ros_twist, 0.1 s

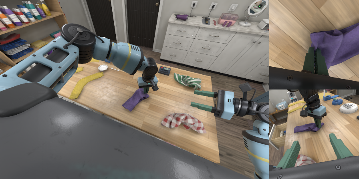R 463 -142 1017, 17 92 -34, 98 -18 -2, 68. L 524 103 871, 1 1 -100, -51 86 0, 4. Base. Head 22 52. Camera 139 28 1383, 57 23 -79, 38 -93 0

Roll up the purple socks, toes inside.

right_twist: {linear: {x: 0.000, y: 0.000, z: 0.000}, angular: {x: 0.00, y: 0.00, z: 0.00}}
right_gripper: {position: 0.068}
left_twist: {linear: {x: 0.000, y: 0.000, z: 0.000}, angular: {x: 0.00, y: 0.00, z: 0.00}}
left_gripper: {position: 0.003}
cmd_vel: {linear: {x: 0.000, y: 0.000}, angular: {z: 0.00}}
head: {pan: 0.00, tilt: 0.00}
